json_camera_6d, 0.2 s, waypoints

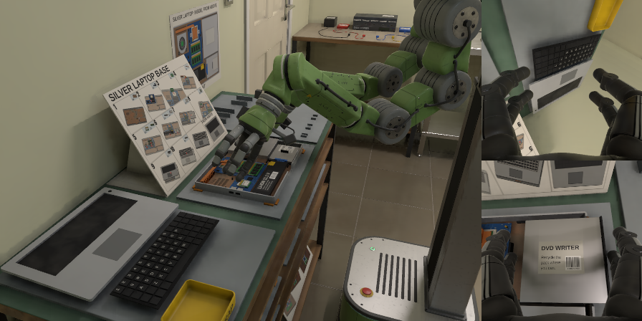R 32 -71 1287, -61 59 52, 34 -40 85, 126, tips 18 -77 146, 18 76 146, -18 76 145, -18 -76 145. L -25 18 884, -54 84 -6, -16 -17 -97, 84, tips 18 50 147, 18 -50 146, -18 -51 146, -18 50 146. Base. Camera 1392, -1 -88 -47
{"right": {"position": [0.032, -0.071, 1.287], "rotation": [-0.710, -0.703, -0.039, 0.345, -0.395, 0.851], "gripper": 0.126, "thumb": [0.018, -0.077, 0.146], "index": [0.018, 0.076, 0.146], "middle": [-0.018, 0.076, 0.145], "ring": [-0.018, -0.076, 0.145]}, "left": {"position": [-0.025, 0.018, 0.884], "rotation": [0.828, 0.513, -0.225, -0.161, -0.167, -0.973], "gripper": 0.084, "thumb": [0.018, 0.050, 0.147], "index": [0.018, -0.050, 0.146], "middle": [-0.018, -0.051, 0.146], "ring": [-0.018, 0.050, 0.146]}, "base": [0.000, 0.000, 0.000]}

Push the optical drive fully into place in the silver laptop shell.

{"right": {"position": [0.031, -0.075, 1.280], "rotation": [-0.688, -0.726, 0.010, 0.342, -0.312, 0.886], "gripper": 0.126, "thumb": [0.018, -0.076, 0.146], "index": [0.018, 0.076, 0.146], "middle": [-0.018, 0.076, 0.146], "ring": [-0.018, -0.076, 0.145]}, "left": {"position": [-0.025, 0.018, 0.884], "rotation": [0.828, 0.513, -0.225, -0.160, -0.168, -0.973], "gripper": 0.084, "thumb": [0.018, 0.050, 0.147], "index": [0.018, -0.051, 0.147], "middle": [-0.018, -0.051, 0.146], "ring": [-0.018, 0.050, 0.146]}, "base": [0.000, 0.000, 0.000]}
